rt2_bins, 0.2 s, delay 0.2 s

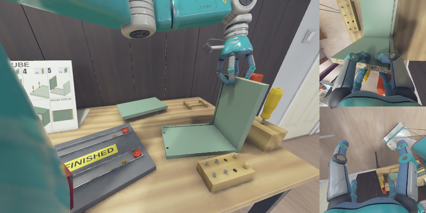R 306 -456 529, 0 0 -100, 0 100 0, 126, tips 0 -73 123, 72 0 123, 0 72 123, -72 0 123. L 558 151 208, -13 -24 -96, -10 97 -23, 23, tips 0 16 121, 15 0 121, 0 -20 122, -19 0 122. Base. Head 46 26. Camera 141 66 288, 63 65 -43, 72 -70 0

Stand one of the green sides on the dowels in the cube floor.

0 128 128 128 128 128 128 0 128 128 128 128 128 128 128 128 128 128 128 128 129 130 139 128 128 128 177 128 134 129 134 128 129 128 123 128 123 128 129 128 128 128 128 128
